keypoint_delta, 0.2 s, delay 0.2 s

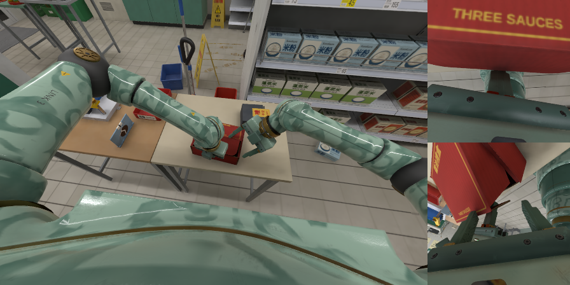R 95 467 265, -57 82 1, 57 41 -71, 81. L -3 535 259, 7 99 14, 92 0 -40, 0. Base. Camera 1450, 0 86 51, 100 0 0

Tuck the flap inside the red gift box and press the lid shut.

R499501499504504496499499502 L501503508504499506504499506 B500500500
